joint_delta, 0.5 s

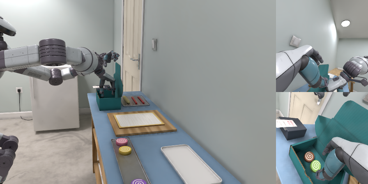R joints -37 139 66 103 70 -48 52, 826 -89 89, 1 0 -100, 93 37 1, 44, tips 21 14 154, 21 102 155, 9 54 92. L joints 95 27 -32 71 129 -64 -23, 872 50 295, -29 -88 -37, -60 47 -65, 63, tips 21 -16 153, 30 -99 155, 6 -100 154. Torso joints 276. Base. Camera 459 -1631 531, 35 90 -26, 94 -35 3

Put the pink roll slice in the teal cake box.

R562432503545533441512502t500498500i500501500m500500501 L500500500501500500500501t500500500i500500500m500500500 B500500500
